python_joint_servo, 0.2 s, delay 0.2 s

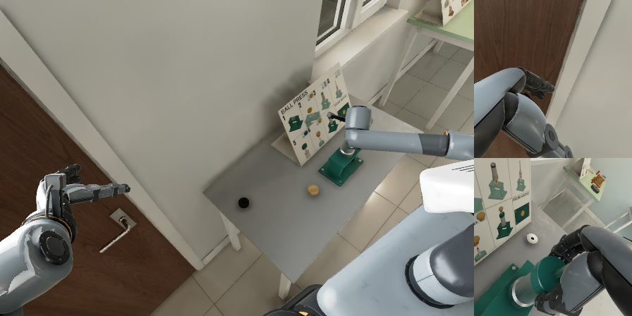R joints 5 70 -30 114 27 -89 112, 483 -450 233, 0 2 -100, 30 -95 -1, 51, tips 18 14 124, 27 81 125, 6 81 125, -14 42 56. L joints 71 135 -60 115 -50 42 -127, 494 345 682, 41 -62 -66, -81 -59 5, 96, tips 17 13 122, 29 -106 123, 6 -107 125, -18 -107 121. Torso joints 873. Camera 109 230 1102, 52 -24 -82, -55 -83 -10
right.servo_j([0.093, 1.225, -0.531, 1.987, 0.469, -1.554, 1.955])
right.gripper.move(0.051)
right.move_thumb(0.018, 0.014, 0.124)
right.move_index(0.027, 0.081, 0.125)
right.move_middle(0.006, 0.081, 0.125)
right.move_ring(-0.014, 0.042, 0.056)
left.servo_j([1.235, 2.355, -1.054, 1.999, -0.872, 0.732, -2.218])
left.gripper.move(0.096)
left.move_thumb(0.017, 0.013, 0.122)
left.move_index(0.029, -0.106, 0.123)
left.move_middle(0.006, -0.107, 0.125)
left.move_ring(-0.018, -0.107, 0.121)
torso.move(0.873)

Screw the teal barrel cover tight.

right.servo_j([0.348, 1.010, -0.583, 1.735, 0.653, -2.005, 2.466])
right.gripper.move(0.036)
right.move_thumb(0.018, 0.033, 0.121)
right.move_index(0.026, 0.070, 0.123)
right.move_middle(0.006, 0.070, 0.122)
right.move_ring(-0.013, 0.043, 0.056)
left.servo_j([1.238, 2.357, -1.060, 2.001, -0.868, 0.729, -2.224])
left.move_index(0.029, -0.106, 0.124)
